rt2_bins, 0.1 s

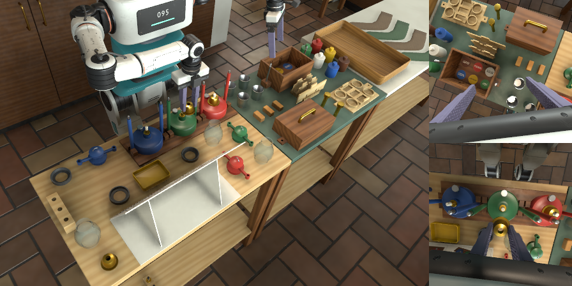R 366 -34 151, 1 0 -100, 5 100 0, 39. L 345 443 229, 22 13 -97, 50 -87 0, 128. Base. Camera 1107 -633 1059, -45 47 -76, 63 77 10

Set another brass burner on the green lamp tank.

0 120 129 125 128 127 130 190 128 128 128 128 128 128 0 128 128 128
